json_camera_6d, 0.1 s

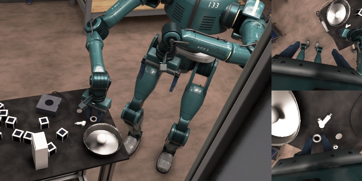R -172 111 1393, -18 71 68, -91 -39 16, 32. L 76 -33 1227, -18 71 68, -91 -39 16, 110. Camera 1076, 18 -71 -68
{"right": {"position": [-0.172, 0.111, 1.393], "rotation": [-0.377, 0.590, -0.714, -0.908, -0.388, 0.159], "gripper": 0.032}, "left": {"position": [0.076, -0.033, 1.227], "rotation": [-0.379, 0.589, -0.713, -0.907, -0.390, 0.161], "gripper": 0.110}}

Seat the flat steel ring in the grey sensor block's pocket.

{"right": {"position": [-0.172, 0.111, 1.393], "rotation": [-0.377, 0.590, -0.714, -0.908, -0.388, 0.159], "gripper": 0.025}, "left": {"position": [0.076, -0.033, 1.227], "rotation": [-0.380, 0.589, -0.713, -0.907, -0.390, 0.161], "gripper": 0.110}}
